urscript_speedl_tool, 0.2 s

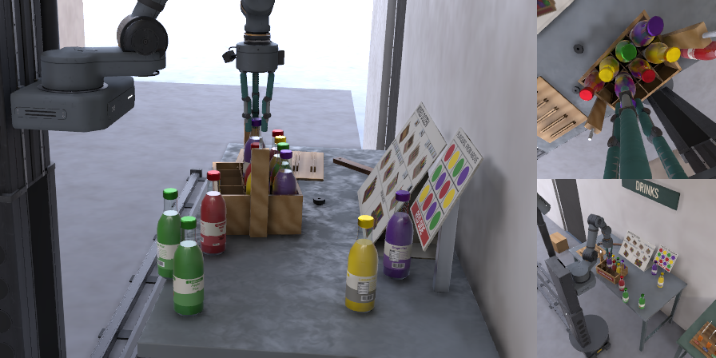R -17 442 1767, 1 100 -2, 9 -2 -100, 29. Base. Camera 660, 1 31 95, 100 -3 0

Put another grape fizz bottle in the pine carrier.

speedl(in_tool([-0.003, 0.000, 0.102, 0.00, 0.00, 0.00]), a=5)
rq_move(255)
set_base([0.000, 0.000, 0.00])
